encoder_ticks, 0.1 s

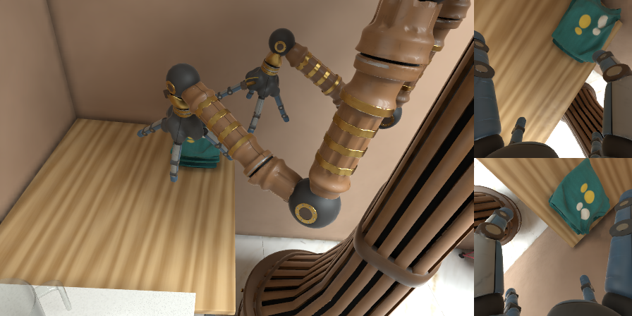R joints -24 -3 -3 122 -3 -106 77, 502 -40 243, 22 5 -97, 62 -78 10, 195, tips 0 -110 179, 144 0 159, 0 110 179, -143 0 161. L joints -61 -11 65 119 24 -103 122, 529 262 218, 18 -22 -96, 43 -86 28, 195, tips 0 109 179, 146 0 158, 0 -110 179, -146 0 157. Torso joints 624. Camera -21 806 827, 42 -65 -63, -78 -62 12
1772,2017,2013,3436,2009,839,2921,195,0,-110,179,144,0,159,0,110,179,-143,0,161,1355,1924,2792,3402,2319,880,3435,195,0,109,179,146,0,158,0,-110,179,-146,0,157,624

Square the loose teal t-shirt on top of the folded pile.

done
